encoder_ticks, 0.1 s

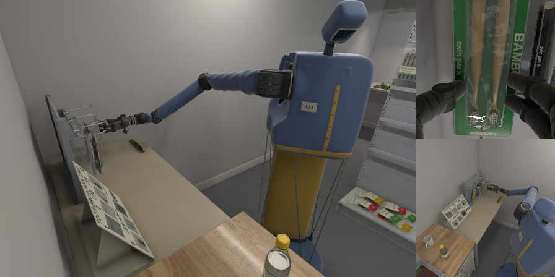R joints 100 133 -130 77 35 17 0, 155 -1212 1035, 80 -60 2, 60 80 0, 51, tips 0 -37 176, 15 37 178, -15 37 178. Torso joints 748. Base. Camera 1246 -245 1582, -87 -23 -43, -26 96 2
3183,3567,572,2924,2442,2244,2053,51,0,-37,176,15,37,178,-15,37,178,748,0,0,2048

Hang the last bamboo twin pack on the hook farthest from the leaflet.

3178,3560,583,2920,2436,2244,2058,36,0,-17,171,15,21,175,-15,21,175,748,0,0,2048
